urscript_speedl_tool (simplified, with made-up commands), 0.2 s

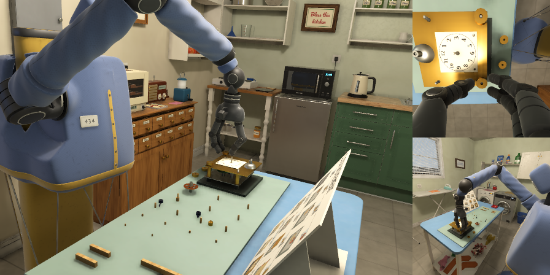R 105 364 1192, -1 100 0, -85 -1 52, 27, tips 0 -25 176, 15 24 178, -15 24 178. Base. Camera 472, 2 26 96, 100 -8 0

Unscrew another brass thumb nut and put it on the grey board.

speedl(in_tool([0.002, 0.000, 0.000, 0.01, -0.01, 1.78]), a=5)
rq_move(210)
set_thumb([0.000, 0.000, 0.000])
set_index([0.000, 0.000, 0.000])
set_middle([0.000, 0.000, 0.000])
set_base([0.000, 0.000, 0.00])
